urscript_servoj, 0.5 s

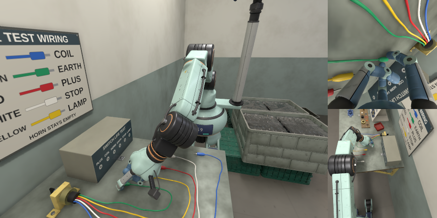R joints 5 49 62 -43 59 104, 635 -204 810, 7 -61 -79, 7 -79 61, 29, tips 0 28 102, 17 9 147, -17 9 147. Torso joints 156. Base. Camera 959 5 1204, -89 -24 -38, -26 97 -2
servoj([0.0804, 0.8507, 1.0743, -0.7591, 1.0264, 1.8081])
rq_move(203)
set_thumb([0.000, 0.028, 0.102])
set_index([0.017, 0.009, 0.147])
set_middle([-0.017, 0.009, 0.147])
set_torso([0.156])
set_base([0.000, 0.000, 0.0000])

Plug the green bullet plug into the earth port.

servoj([0.0806, 0.8512, 1.0721, -0.7586, 1.0266, 1.8073])
rq_move(250)
set_index([0.002, 0.001, 0.141])
set_middle([-0.002, 0.001, 0.141])
